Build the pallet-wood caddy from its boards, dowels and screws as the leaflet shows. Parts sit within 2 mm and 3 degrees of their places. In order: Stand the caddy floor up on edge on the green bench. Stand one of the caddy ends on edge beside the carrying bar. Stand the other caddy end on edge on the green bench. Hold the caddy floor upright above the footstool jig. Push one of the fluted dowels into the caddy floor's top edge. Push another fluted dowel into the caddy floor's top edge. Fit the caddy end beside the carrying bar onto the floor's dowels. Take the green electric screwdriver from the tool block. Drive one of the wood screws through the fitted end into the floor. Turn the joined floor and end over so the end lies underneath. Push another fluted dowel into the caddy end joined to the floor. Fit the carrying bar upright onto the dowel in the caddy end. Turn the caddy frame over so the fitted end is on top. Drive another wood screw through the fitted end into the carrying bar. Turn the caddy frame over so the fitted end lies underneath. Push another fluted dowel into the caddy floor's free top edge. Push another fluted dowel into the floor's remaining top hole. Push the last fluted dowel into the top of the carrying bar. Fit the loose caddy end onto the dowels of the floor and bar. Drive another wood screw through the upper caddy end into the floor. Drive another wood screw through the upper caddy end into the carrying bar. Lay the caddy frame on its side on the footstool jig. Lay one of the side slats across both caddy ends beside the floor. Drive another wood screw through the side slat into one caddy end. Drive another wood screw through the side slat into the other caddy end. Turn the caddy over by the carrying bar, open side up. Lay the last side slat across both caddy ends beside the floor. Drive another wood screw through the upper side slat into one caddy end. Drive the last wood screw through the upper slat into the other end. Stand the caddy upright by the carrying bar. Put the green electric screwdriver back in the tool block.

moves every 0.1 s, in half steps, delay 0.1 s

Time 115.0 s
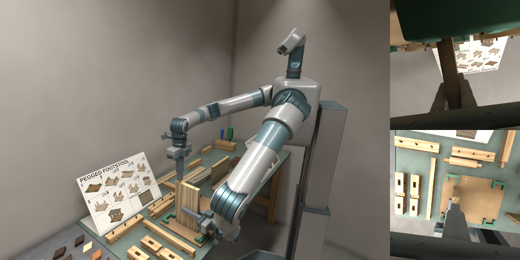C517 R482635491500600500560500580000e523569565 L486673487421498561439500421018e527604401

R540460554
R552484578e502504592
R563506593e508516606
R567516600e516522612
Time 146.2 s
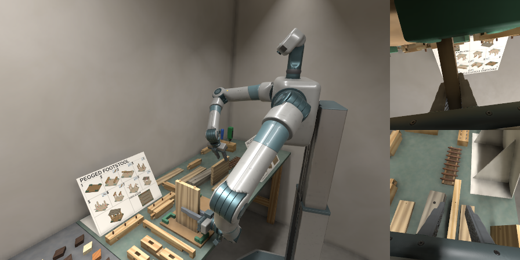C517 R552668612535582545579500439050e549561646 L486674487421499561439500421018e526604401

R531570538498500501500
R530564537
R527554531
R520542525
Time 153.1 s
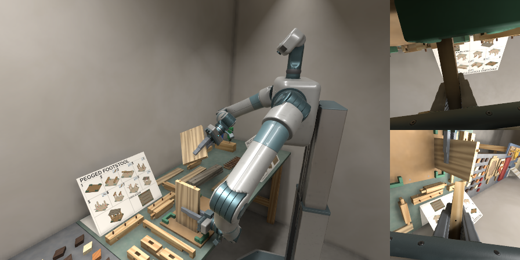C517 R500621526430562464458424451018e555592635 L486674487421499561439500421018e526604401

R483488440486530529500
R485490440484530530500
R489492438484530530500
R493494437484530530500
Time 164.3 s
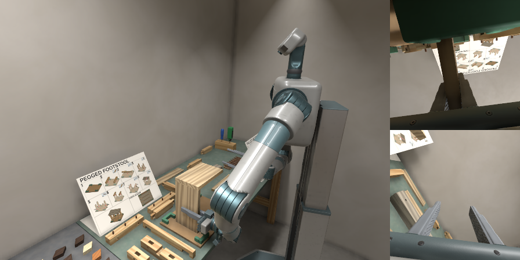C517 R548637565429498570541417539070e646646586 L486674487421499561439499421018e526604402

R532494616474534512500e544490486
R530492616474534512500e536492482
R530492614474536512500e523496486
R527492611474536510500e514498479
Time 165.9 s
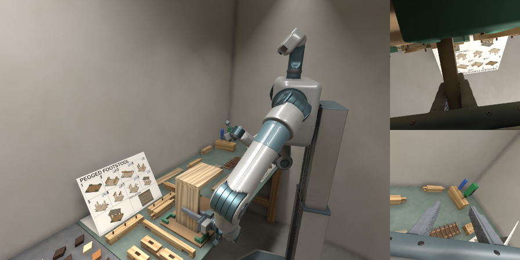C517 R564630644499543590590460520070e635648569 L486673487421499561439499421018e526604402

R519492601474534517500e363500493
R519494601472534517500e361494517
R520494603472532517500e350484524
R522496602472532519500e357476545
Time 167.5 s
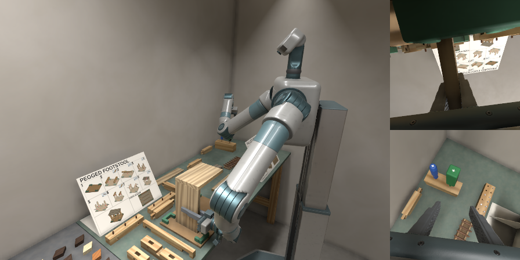C517 R579631712516593533593497463070e554607617 L486673487421499561439499421018e526604401

R522502596469524522500e516392646
R524500597469522520500e529380644
R522502596469522520500e548382640
R519506588471520520500e568396630
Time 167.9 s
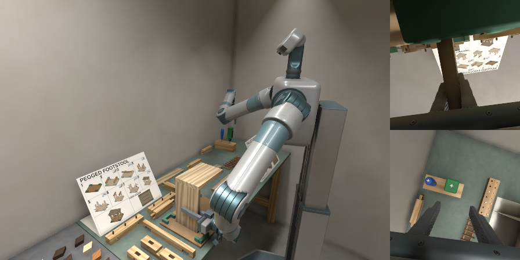C517 R583632729507599512587500450070e558587642 L486673487420499561439499420018e526604401

R515520569478516515500e571432599
R511530547487510511500
R505534523494504506500
R500528508
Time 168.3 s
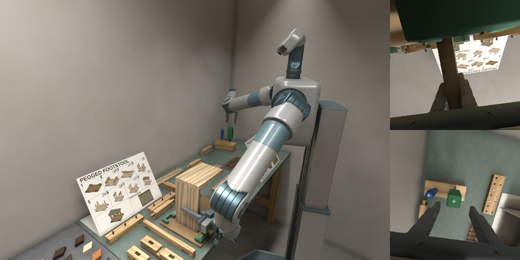C517 R585637739501600500583499444070e569578656 L486673488420499560440499420018e526604401

R500518500
hold
hold
hold
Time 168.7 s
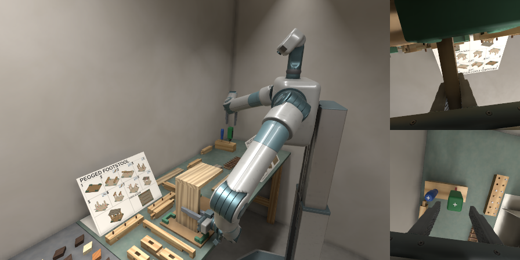C517 R585639739500600500583500444070e569579656 L486673488421499561439499421018e526604401

hold
hold
R501496496
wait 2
R501498496
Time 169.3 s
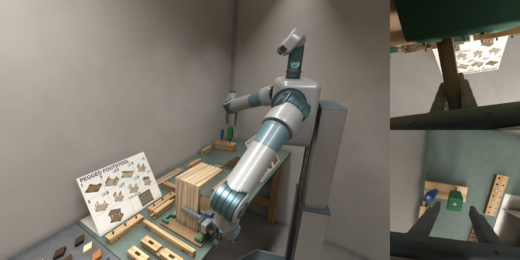C517 R585639739500600500583500444070e569580656 L486673488421499561439499421018e526604401

hold
hold
hold
R502504499
R502514499
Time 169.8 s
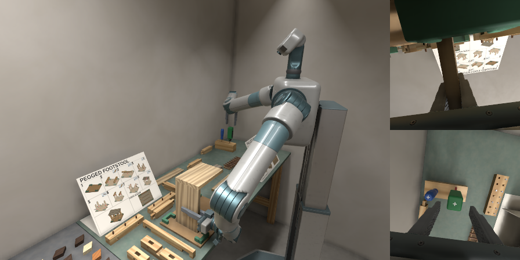C517 R585639739500600500583500444070e569580656 L486673488421499561439499421018e526604401

R502530499
R502548499500502500500
R502564499
R502576499
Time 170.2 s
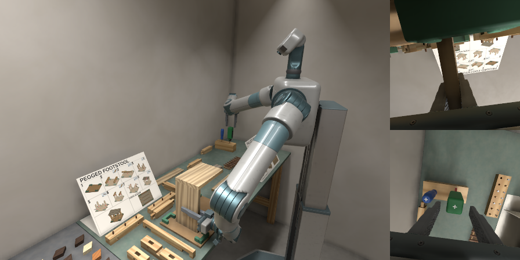C517 R585647739500600500582500443070e571583656 L486673488421499561439499421018e526604401

R502584499
R504588499
R502588499
R503586497
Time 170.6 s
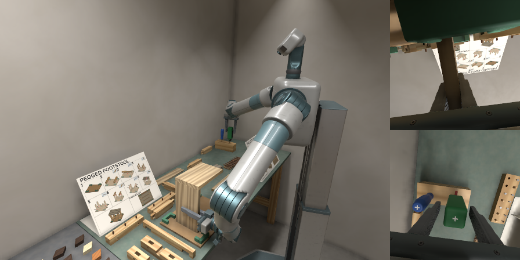C517 R585663739500600499582499443070e576589655 L486673488421499561439499421018e526604401

R501576497
R501562497
R501542497
R501526497
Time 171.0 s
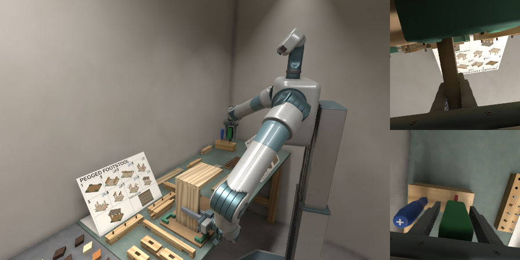C517 R585674739500600499582499443070e580593656 L486673488421499561439499421018e526604401

R501512497
hold
hold
R502498499502500499460
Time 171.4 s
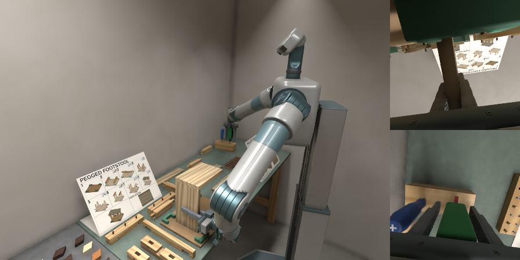C517 R585677739500600500582500443070e581594656 L486673488421499561439499421018e526604401

R502498499502500499460
R501498497500500500460
R501498497500500500490
R501498497500500500490
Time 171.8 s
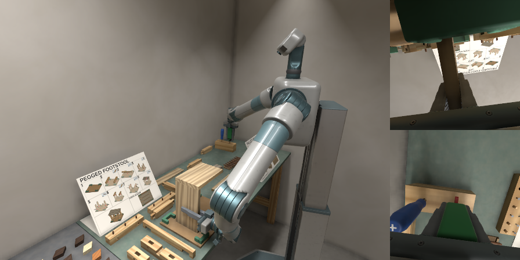C517 R585677739500600500582500443042e581594655 L486673488421499561439499421018e526604401

R501498497500500500490
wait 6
R501490497
R501480497
R502462499
R501446497e477478501
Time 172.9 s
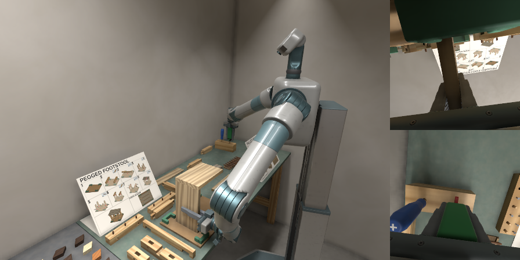C517 R585675739500600500582500443042e580594655 L486673488420499561439499420018e526604401

R501434497
R499428498
R499426498500498500500
R501424497
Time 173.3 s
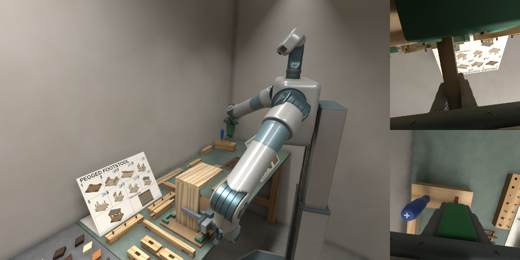C517 R585665739500600500582500443042e575589655 L486673488421499561439499421018e526604401

R501424497
R501424497
R501436497
R501452497
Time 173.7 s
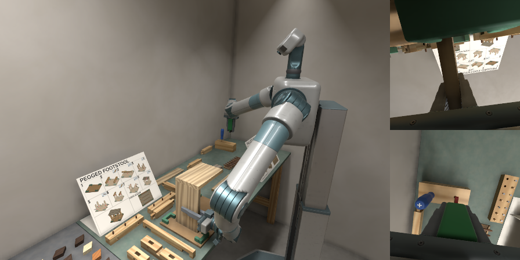C517 R585653739500600500583500444042e572585655 L486673488421499561439499420018e526604401

R501470497
hold
hold
hold
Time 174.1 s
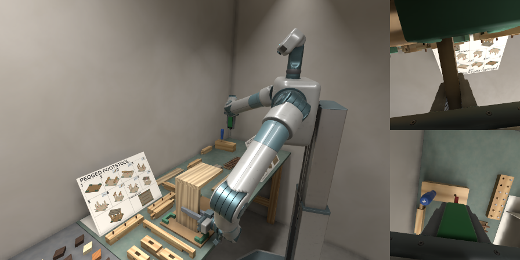C517 R585648739500600500583500444042e571584655 L486673488421499561439499421018e526604401

R510496497501494502500
R519496494501488502500
R535496491500478500500
R548494487500468500500
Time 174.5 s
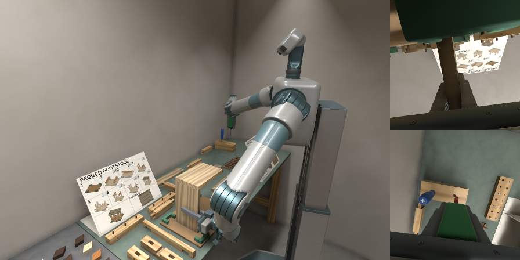C517 R587648739499600500585500448042e572584655 L486673488421499561439499420018e526604401

R558494486500460500500
R562494485500458500500e519522500
R564496484500456500500e521522500
R564496484500456500500
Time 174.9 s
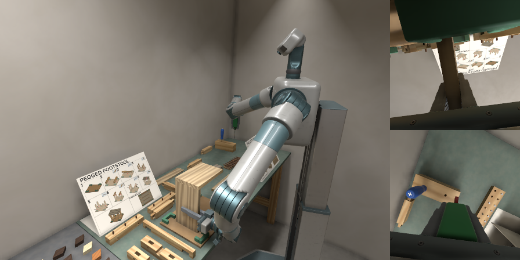C517 R597648737499600500596501472042e576589655 L486673488420499561439499420018e526604401

R564496484500456500500
R562494485500456500500
R564494484500456500500
R562494483500456500500
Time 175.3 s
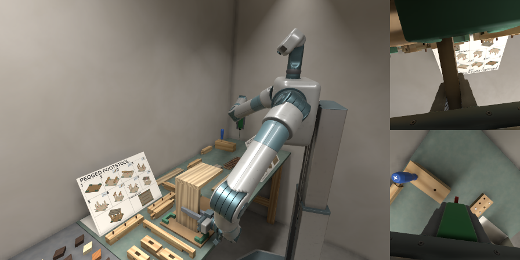C517 R608648734499600500600501499042e581594655 L486673488420499561439499420018e526604401

R564496484500456500500e526516502
R562496485500456500500e516504505
R564494484500456500500e511494509
R562494485500456500500e509490510
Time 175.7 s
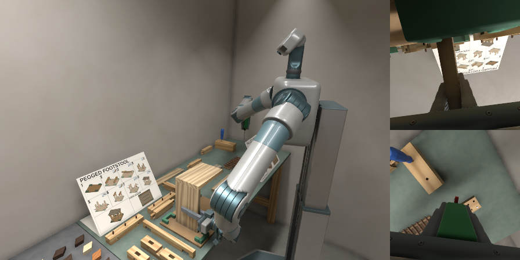C517 R619648732499600500597501525042e585596656 L486673488420499561439499420018e526604401

R562494485500456500500e511492509
R562494485501456497500e511494509
R564494484501456497500e512492511
R564494484500456500500e512488513
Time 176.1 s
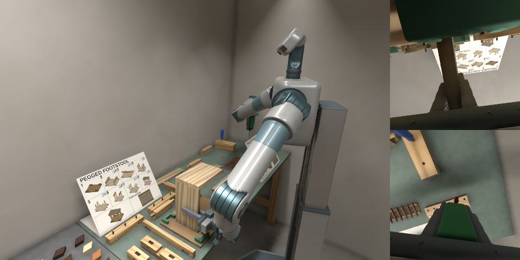C517 R628648730499600500588501547042e587595658 L486673488420499561439499420018e526604401

R562496485500456500500e513486515
R562496485500456500500e515486514
R560500483500460500500e522498510
R552506486500464500500e526508504
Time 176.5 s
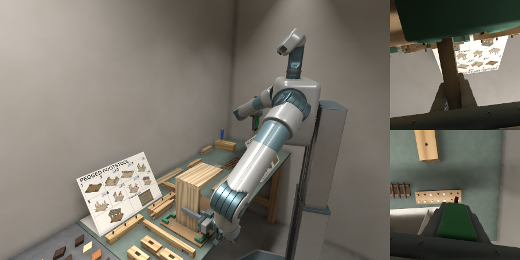C517 R640648728499600500571501571042e591593661 L486673488420499561439499420018e526604401

R538522488499472498500
R525534492499482498500
R513538494
R505530496502498499500
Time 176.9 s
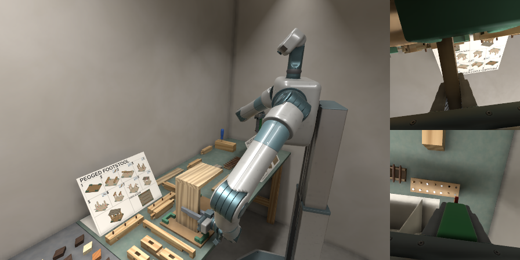C517 R646654727500600499561501579042e595596660 L486673488420499561439499420018e526604402

R503516497
hold
hold
hold
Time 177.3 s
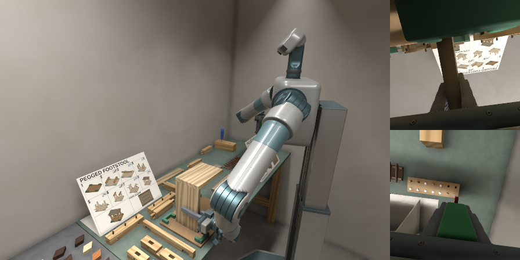C517 R646657726500600500561500579042e595597660 L486673488420499561439499420018e526604401

R499502498
R499510498
R499522496
R501530496
R501536496
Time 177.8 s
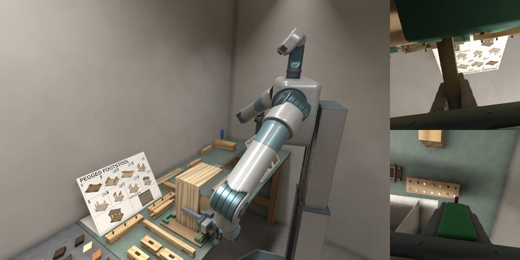C517 R645660727500600500561500579042e595598659 L486673488420499561439499420018e526604402

R501536496
R501530496
R501524496
R501516497
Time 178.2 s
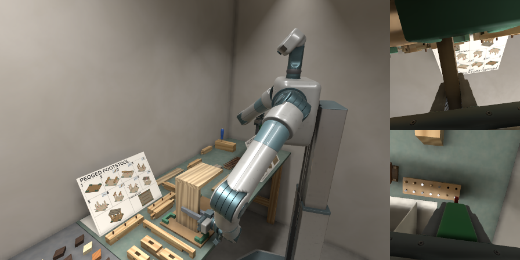C517 R645667726500600500561500579042e596601657 L486673488420499561439499420018e526604401

R501512497
R499508498
R499508498
R499504496
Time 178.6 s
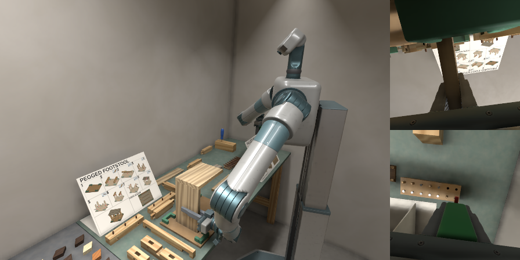C517 R645669726500600500561500579042e597602657 L486673488421499561439499421018e526604402

hold
R503504495
R505504496
R506504498
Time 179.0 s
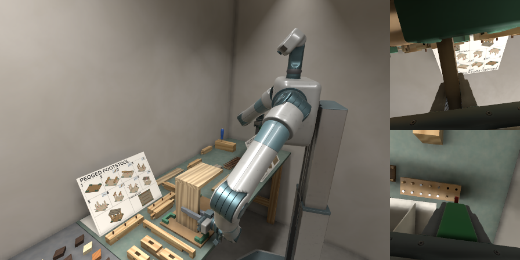C517 R645669726500600501561499579042e597602657 L486673488421499561439499421018e526604402

R504504501
R501504502498500501500
R498504501
hold
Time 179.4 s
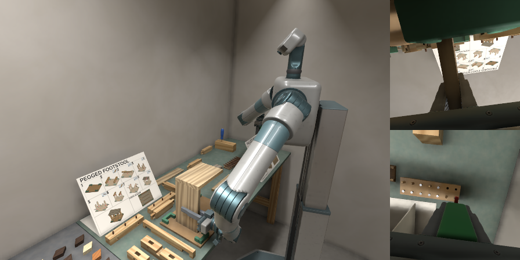C517 R646669727499600500561501580042e598602658 L486674488421499561439499421018e526604402

R499502496
R500496494
R501490496
R501484497
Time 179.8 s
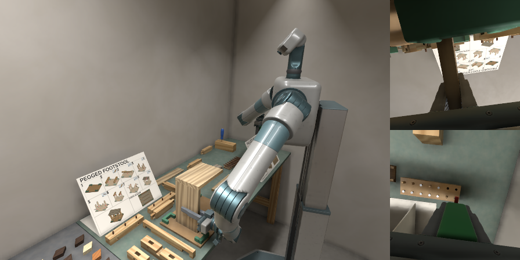C517 R645669726499600500561500580042e597602657 L486673488421499561439499421018e526604402

R501478497e491488505
R503474497
R501474497
R501476497
